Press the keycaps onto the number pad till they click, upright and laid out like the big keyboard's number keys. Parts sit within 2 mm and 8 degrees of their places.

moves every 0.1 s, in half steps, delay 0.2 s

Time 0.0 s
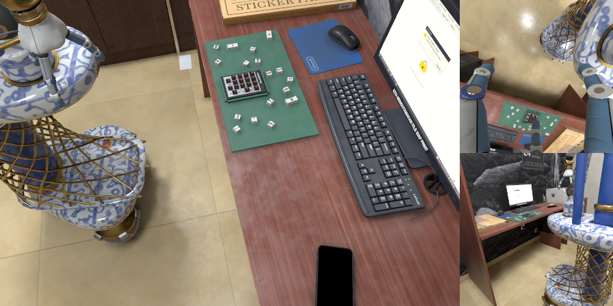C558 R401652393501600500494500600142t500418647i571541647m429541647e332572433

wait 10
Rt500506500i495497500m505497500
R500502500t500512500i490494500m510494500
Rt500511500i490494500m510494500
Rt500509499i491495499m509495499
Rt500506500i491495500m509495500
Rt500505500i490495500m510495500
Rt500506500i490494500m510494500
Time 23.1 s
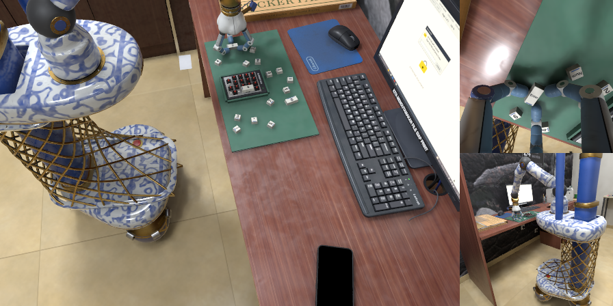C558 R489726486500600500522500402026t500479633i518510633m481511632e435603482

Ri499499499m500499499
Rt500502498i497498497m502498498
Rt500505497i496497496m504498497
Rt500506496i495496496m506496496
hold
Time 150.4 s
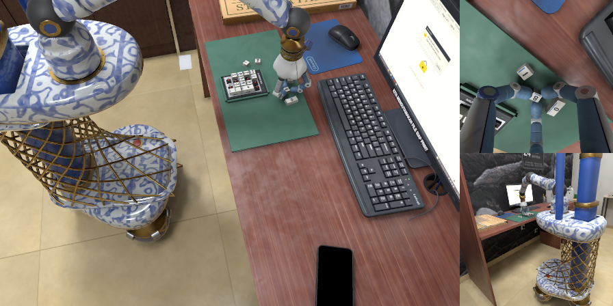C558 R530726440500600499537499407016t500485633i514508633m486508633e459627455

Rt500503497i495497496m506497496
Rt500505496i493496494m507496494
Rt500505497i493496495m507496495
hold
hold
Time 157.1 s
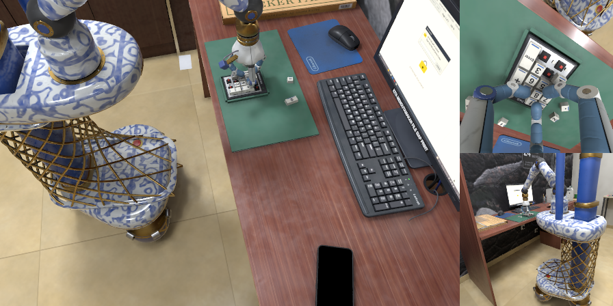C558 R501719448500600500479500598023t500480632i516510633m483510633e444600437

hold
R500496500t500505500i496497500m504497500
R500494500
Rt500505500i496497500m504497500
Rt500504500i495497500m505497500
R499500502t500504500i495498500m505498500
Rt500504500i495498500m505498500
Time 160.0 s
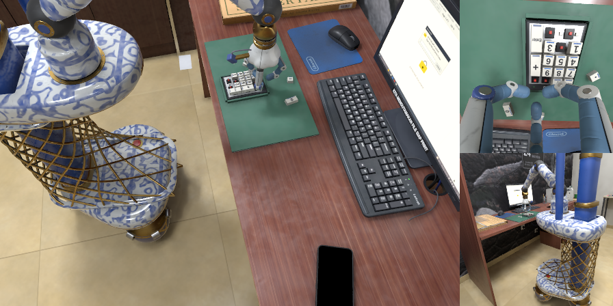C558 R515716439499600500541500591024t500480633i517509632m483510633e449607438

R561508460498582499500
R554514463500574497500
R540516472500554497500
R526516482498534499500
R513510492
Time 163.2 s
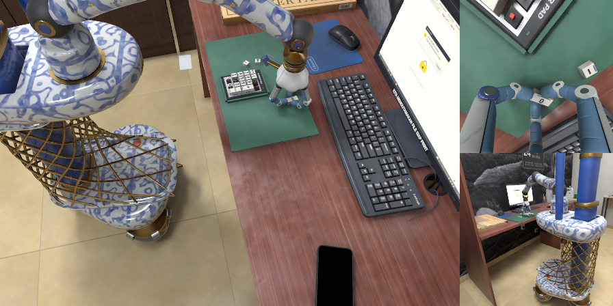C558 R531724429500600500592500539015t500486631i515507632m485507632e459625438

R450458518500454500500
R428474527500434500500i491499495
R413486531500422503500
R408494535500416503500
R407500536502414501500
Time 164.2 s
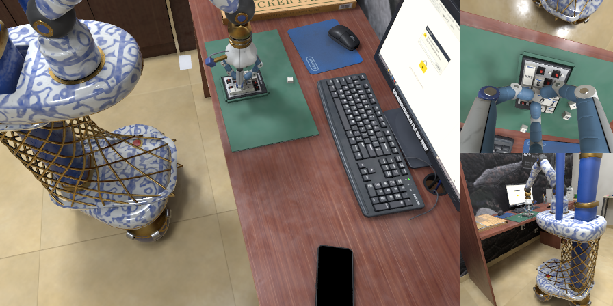C558 R492716444500600500495500600015t500487631i515507632m485507632e437593436

R484510505502484501500
R496510502
Ri490500495
R500502500m510499494
hold
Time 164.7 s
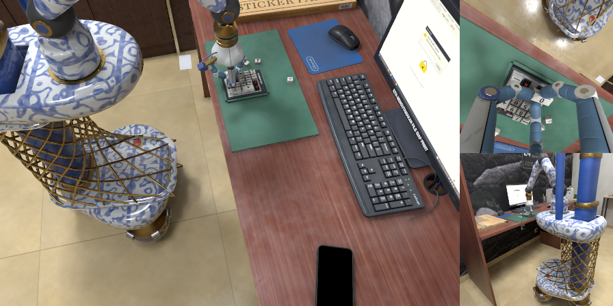C558 R487718446500600500478500598015t500486632i515507632m485507632e436593435

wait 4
R501502498t500499500
R501504498
R501504498t500502497i493497495m508497495
R500504500
R500504500
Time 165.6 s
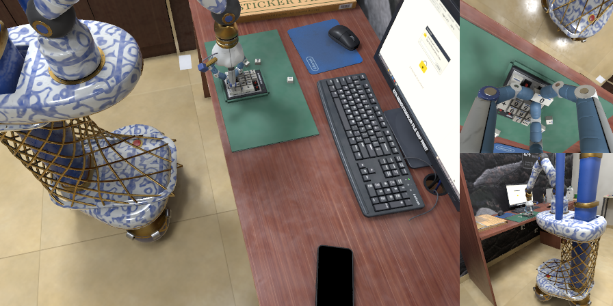C558 R487719445500600500479500598016t500486632i515507632m485507632e437593435

R498504499t500502499
R500502500498498499500i492498496
R500500500
R500498500500500500500
hold
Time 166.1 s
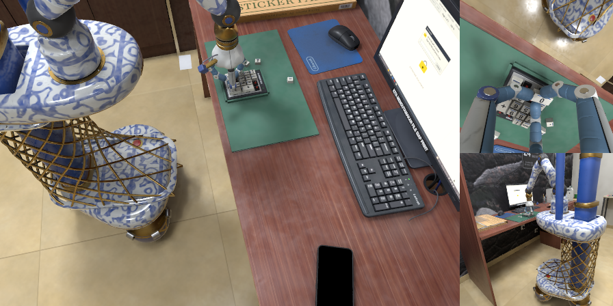C558 R487719445500600500478500597015t500486631i515506632m485507632e437593436

hold
hold
R500500500t500501499i496499498m504499498
Rt500500499i499500500m501500500
Rt500499500i501501500m499501500
Rt500498500i502501500m498501500
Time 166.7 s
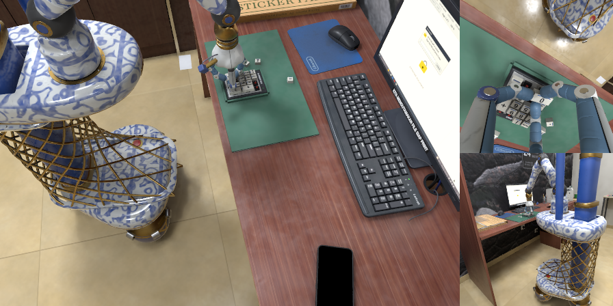C558 R487719445500600500478500598015t500486631i515506632m485507632e437593435

Rt500497501i503502500m497501500
Rt500496501m498502500
Rt500496501i501502500
Rt500497501
Rt500498501i500502500m500501500
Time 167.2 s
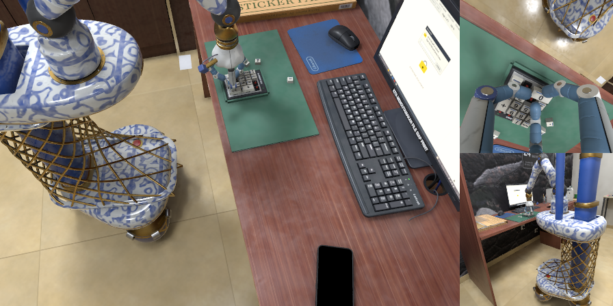C558 R487719445500600500478500598022t500482631i518508632m482509632e437593435

hold
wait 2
R499496504t500505500i495497500m504498500
R499494509i491495500
R496496512t500505500i496498500m504498500
R496500509t500504500i496497500m504498500
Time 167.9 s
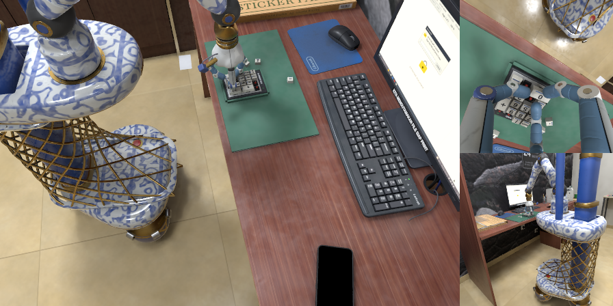C558 R487719446500600500478500598017t500483632i514508633m485509633e437593436

R498500506t500504500i497498500m504498500
Rt500504500m504498500
Rt500503498i494497497m505497497
R500500500t500501500i499500500m502499500
R500502500
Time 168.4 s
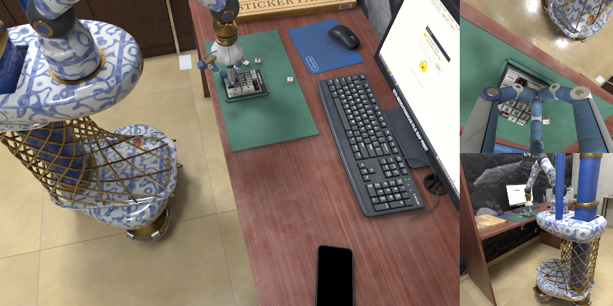C558 R487719448500600500478500598005t500489632i509505632m490506632e437593437

R500504500
hold
hold
R500500500500504500500i501500500
R500500500500508500500
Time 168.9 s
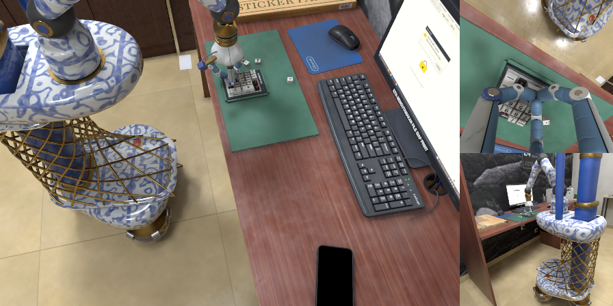C558 R487719448500600500478500598004t500489632i508505632m491505632e437593437

R500500500500510500500
R500500500500510500500
hold
hold
R500498500
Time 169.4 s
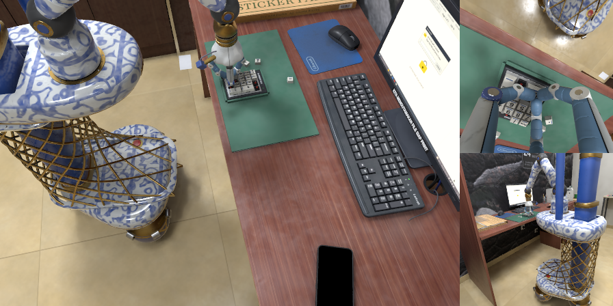C558 R487719448500600500485500599005t500489632i509505632m491505633e437593437

R500496500t500497500i503502500m497501500
Rt500493500i506504500m494503500
hold
hold
hold
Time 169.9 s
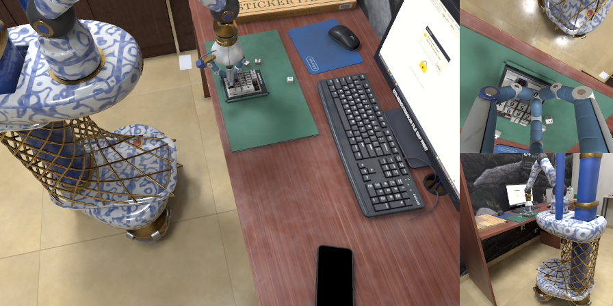C558 R487719448500600500485500599015t500484632i514508632m487507632e437593437

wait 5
Rt500505500i496498500m504498500
R500498500
Rt500505500i496498500m504498500
Rt500504500i496497500m505497500
Rt500504500i496497500
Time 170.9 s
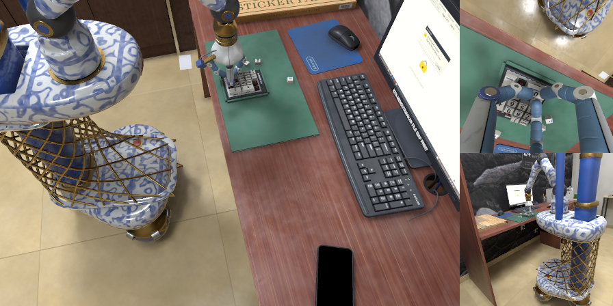C558 R487719448500600500485500599010t500487632i512507632m489507633e437593437

Rt500504500i496497500m505497500
Rt500504500i496498500m505497500
Rt500505500i495498500
Rt500502499i497499498m503498498
Rt500503498i496498497m504497496
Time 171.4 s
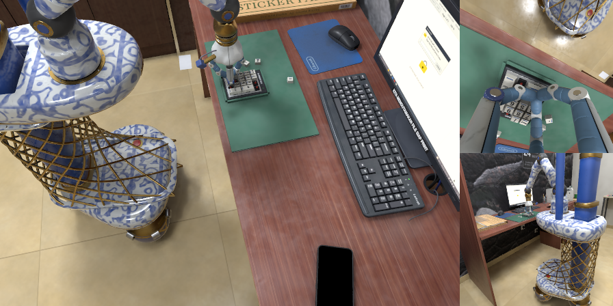C558 R487719448500600500485500599000t500492633i507504633m494504634e437593437

R498502499t500503498i496497497m505497496
R498506499
R500510500
R500514500
R500520500t500506496i492495494m508495494
R500528500t500513491i483490486m517490485
R498532499t500518486i476486477m523486476
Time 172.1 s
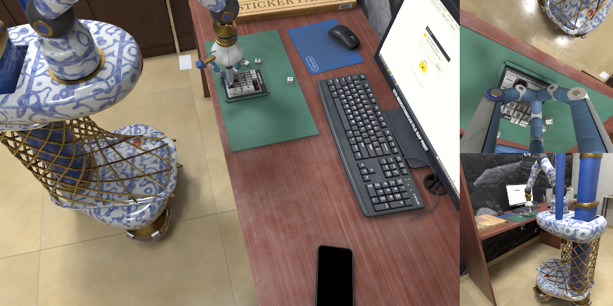C558 R487719448501600500485500599000t500493632i507504632m494504633e437593437

R497534498i477487478m523486477
R497534498m523486478
Ri477487479
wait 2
R497512498t500515489i479488482m521487481
R498492499498504503500t500507495i488493491m512493491
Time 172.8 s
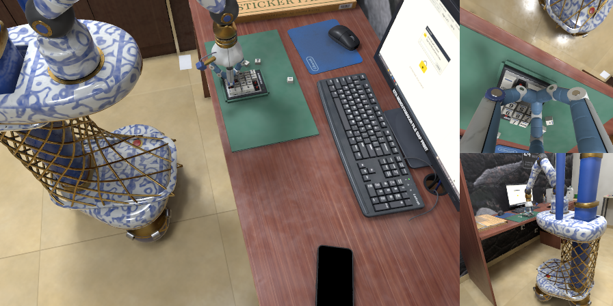C558 R487720448501600500485500599000t500494630i506503630m495503630e438594437

R510480500499514502500t500493501i504503500m496502500
R527474500500528500500t500487501i510507501m489506501e501498516
R554484500500556500500
R578494505500582500500
R594500504500598500500
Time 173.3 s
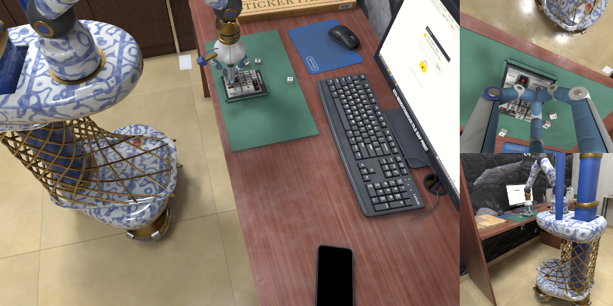C558 R491716448500600500501500600010t500485632i511506631m489506632e438594440

R601500504498604499500m498501500
R602500505498606499500
R601502504498608499500
R596508503500602497500
R589514503500592497500
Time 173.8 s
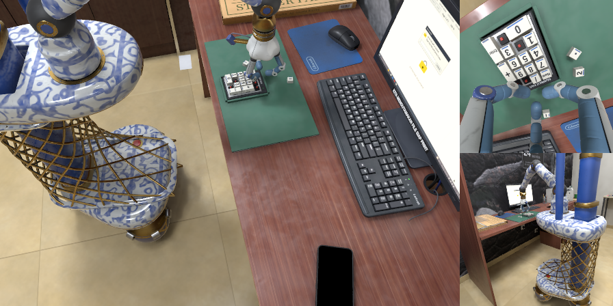C558 R517716449499600500581501558021t500481632i516510632m484509632e451610449

R565518503500568497500
R540518502500544497500
R517510500500520497500
R506504499500506497500
R501500498
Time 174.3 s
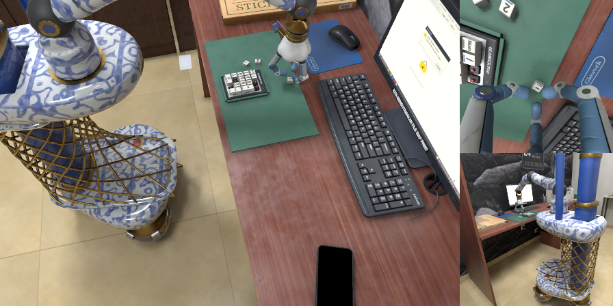C558 R534720450499600500600501498022t500481632i516510632m483509632e459627452

hold
hold
hold
R497508500
R496516502
R496522502
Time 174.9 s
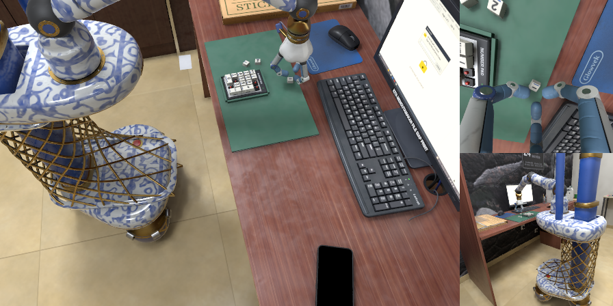C558 R534720450500600500600500497022t500481632i516510632m483509632e459626452

R499524502
R499520502
R500512500
hold
R500502500
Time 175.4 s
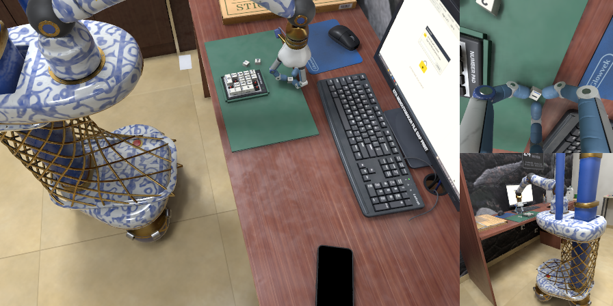C558 R534726450500600500600500497022t500481632i516510632m483509632e460629452

Rt500503500i498499500m502499500
Rt500505500i496497500m504498500
Rm504498500
Rt500504500i496497500m504498500
Rt500500499i498499498m502499498
Rt500502498i495497496m505497496
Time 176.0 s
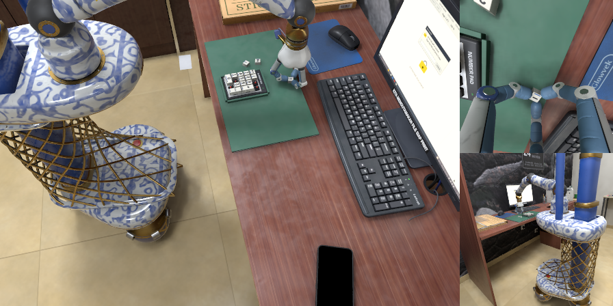C558 R534726450500600500600500497016t500485633i514508633m486508633e460629452

Rt500504496i493496494m507496494
hold
hold
R498492499m507497496
R498480499500498500500
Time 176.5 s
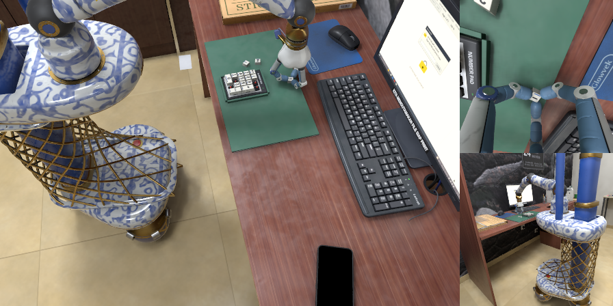C558 R534726450500600500600500497015t500484632i514508632m486508632e460629452

R494462498500488500500t500504498
R488450496500476500500
R476458492500452500500
R465474487499430502500
R459488482500418503500
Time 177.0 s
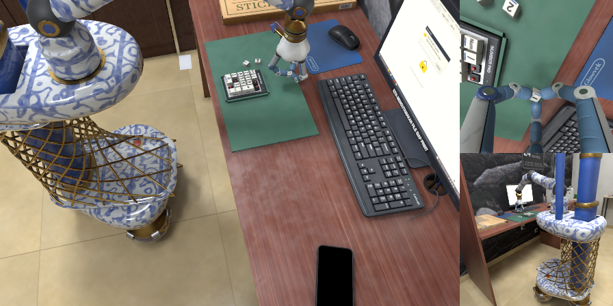C558 R531717449501600500599499517015t500484632i514508632m486508632e457620451

R456494483500412503500
R456498483502410501500
R455500484500410500500
R454500482499410502500
R455500484500410503500
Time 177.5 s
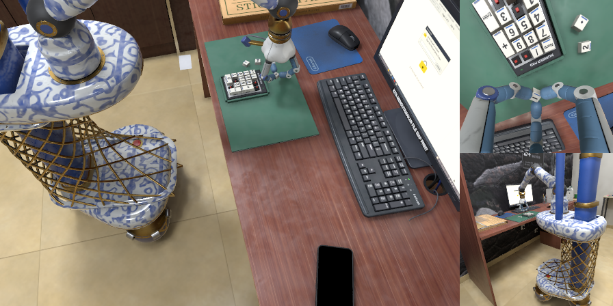C558 R519715445501600500556500583015t500484632i514508632m486508632e450609443

R457500484500414503500
R462500485502422501500
R471504489502442501500
R480508493500464500500
R491510499500482500500
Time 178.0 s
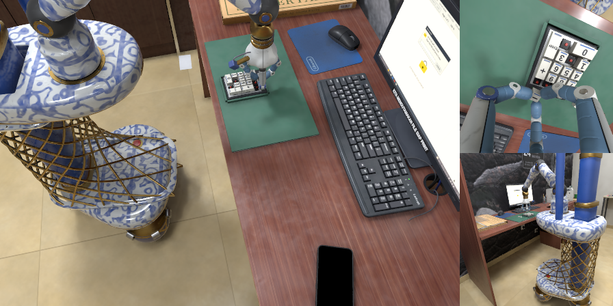C558 R509716441500600500486500599015t500484632i514508632m486508632e445602435

R497508500
R500506500
hold
hold
hold
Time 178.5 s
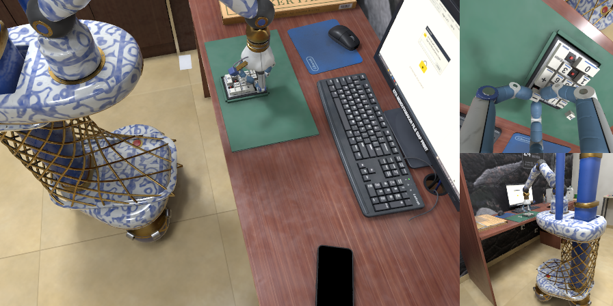C558 R508718440500600500479500598015t500484632i514508632m486508632e445603434

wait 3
R501502498
R501504498
R500506497
R498508499
R500506500
R500504500
hold
